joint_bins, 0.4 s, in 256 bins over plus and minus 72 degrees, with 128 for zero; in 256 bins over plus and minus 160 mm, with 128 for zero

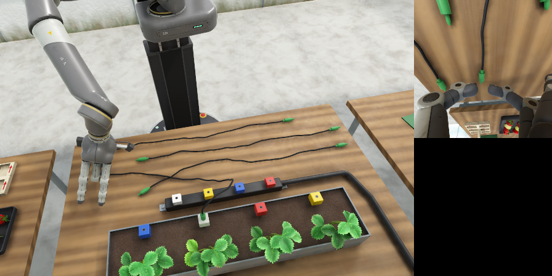R joints 76 76 59 102 103 -78 -114, 502 -374 862, -3 -32 -95, 96 -26 5, 18, tips 0 -22 158, 30 125 157, 0 20 160, -30 124 157. Torso joints 873. Base. Camera 1091 -137 1621, -61 15 -78, 30 95 -5

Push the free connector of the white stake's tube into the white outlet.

127 133 126 125 123 131 128 30 128 128 128 128 128 128 128 128 128 128 128 128 128 128 128 128
